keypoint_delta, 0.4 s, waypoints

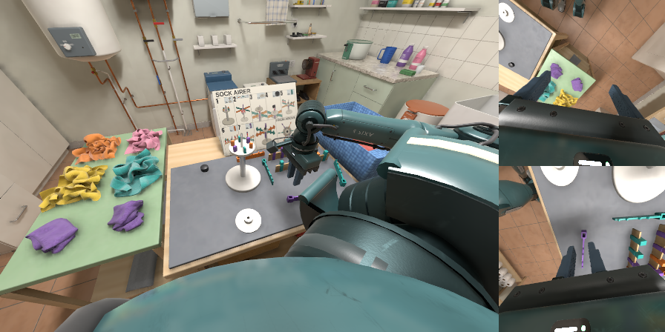R 141 393 353, 0 100 0, -37 0 93, 24. L -409 37 31, 0 100 0, -74 0 -67, 110. Base. Head -42 44. Camera 543, 0 69 72, 100 0 0

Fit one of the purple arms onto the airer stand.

R531569516489500504512500501 L500500500 B500500500 E501500
